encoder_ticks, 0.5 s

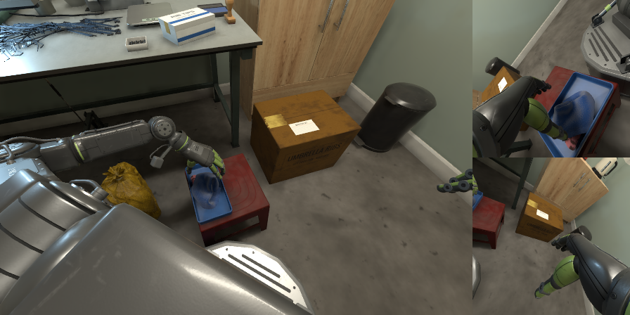R joints 100 84 -74 139 -89 75 -147, 343 -251 687, 0 0 -100, 91 41 0, 96, tips 15 -12 123, 21 106 124, 4 106 125, -13 107 122, -28 104 102. L joints 3 71 -23 110 96 -55 -56, 346 297 411, -1 -1 -100, -33 94 0, 96, tips 15 12 123, 21 -103 125, 4 -106 125, -13 -105 122, -27 -101 104. Torso joints 22. Camera 85 34 982, 53 28 -80, 46 -89 0
3185,3009,1207,3626,1037,2897,375,96,15,-12,123,21,106,124,4,106,125,-13,107,122,-28,104,102,2087,2854,1781,3300,3141,1423,1409,96,15,12,123,21,-103,125,4,-106,125,-13,-105,122,-27,-101,104,22

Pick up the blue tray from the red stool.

3185,3009,1207,3626,1037,2897,375,96,15,-12,123,21,106,124,4,106,125,-13,107,122,-28,104,102,2010,2910,1790,3382,3035,1562,1631,51,15,-19,124,21,-80,125,4,-82,125,-13,-83,122,-27,-76,110,22
